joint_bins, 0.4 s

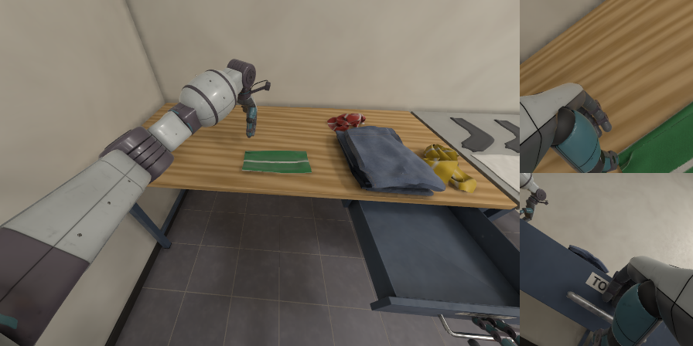R joints -39 34 28 110 30 41 15, 304 -571 701, 82 0 -57, 57 1 82, 50, tips 22 23 153, 30 93 155, 5 93 155. L joints 104 17 -56 56 54 -93 29, 936 113 887, -43 0 -90, -90 0 43, 35, tips 22 -31 153, 30 -86 154, 6 -86 154. Torso joints 375. Base. Head 5 45. Camera 236 7 1327, 70 6 -71, 9 -100 0

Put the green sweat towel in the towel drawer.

127 127 129 129 128 128 128 108 128 128 128 128 128 128 128 128 128 128 128 128 128 128 128 128 76 128 128 128 128 128 128 128 128 128 128 128 128 128 128 128
